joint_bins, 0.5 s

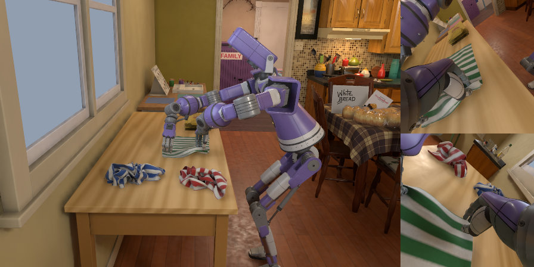R joints 100 -1 -73 45 92 -58 -53, 602 130 837, 7 3 -100, 6 100 4, 15, tips 14 32 124, 21 62 126, 4 62 125, -13 63 122. L joints 122 58 -117 115 108 -33 -42, 426 118 845, 1 -5 -100, -14 99 -5, 1, tips 15 -41 123, 20 -58 125, 4 -57 124, -13 -54 122. Torso joints 390. Base. Camera 479 1777 1450, -2 -95 -30, -100 1 2

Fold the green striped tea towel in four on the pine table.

127 128 128 128 128 129 128 106 128 123 128 128 134 128 128 133 128 128 133 128 128 128 128 128 128 128 128 0 128 128 128 128 128 128 128 128 128 128 128 128 128 128 128 128
